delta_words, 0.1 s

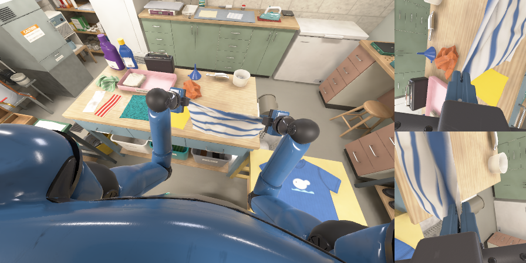R 303 482 371, -4 68 73, 15 -72 68, 7. L -50 450 453, 33 67 67, -15 74 -66, 2. Base. Camera 798, 0 85 53, 100 0 0

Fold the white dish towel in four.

R down 14 near 14 tipaway 1 tipright 1 close 1 L left 2 down 15 near 12 cw 1 tipright 1 close 2 B500500500
